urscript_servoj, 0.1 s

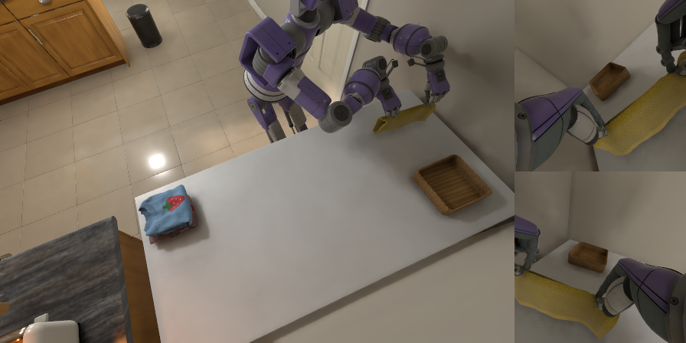R joints 85 1 -88 100 19 -109 126, 463 117 945, 25 21 -94, 83 -55 10, 0, tips 14 40 123, 16 56 125, 6 45 63, -10 43 56. L joints 51 47 -23 100 58 -65 -12, 554 262 946, 13 3 -99, -83 55 -9, 0, tips 16 -40 123, 16 -56 124, 7 -45 62, -10 -43 56. Torso joints 468. Base. Camera 565 -756 1833, -37 30 -88, 75 66 -9
servoj([1.4900, 0.0130, -1.5433, 1.7463, 0.3361, -1.8963, 2.2076]) # right
rq_move(255) # right
set_thumb([0.014, 0.040, 0.123]) # right
set_index([0.016, 0.056, 0.125]) # right
set_middle([0.006, 0.045, 0.063]) # right
set_ring([-0.010, 0.043, 0.056]) # right
servoj([0.8928, 0.8279, -0.3932, 1.7377, 1.0081, -1.1418, -0.2069]) # left
rq_move(255) # left
set_thumb([0.016, -0.040, 0.123]) # left
set_index([0.016, -0.056, 0.124]) # left
set_middle([0.007, -0.045, 0.062]) # left
set_ring([-0.010, -0.043, 0.056]) # left
set_torso([0.468])
set_base([0.000, 0.000, 0.0000])

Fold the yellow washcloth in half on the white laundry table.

servoj([1.4862, 0.0194, -1.5369, 1.7520, 0.3419, -1.9046, 2.2063]) # right
set_thumb([0.020, 0.072, 0.106]) # right
set_index([0.023, 0.023, 0.105]) # right
servoj([0.8953, 0.8208, -0.3973, 1.7407, 1.0043, -1.1432, -0.2019]) # left
set_thumb([0.020, -0.072, 0.106]) # left
set_index([0.024, -0.024, 0.105]) # left
set_middle([0.007, -0.045, 0.063]) # left
set_ring([-0.010, -0.042, 0.057]) # left
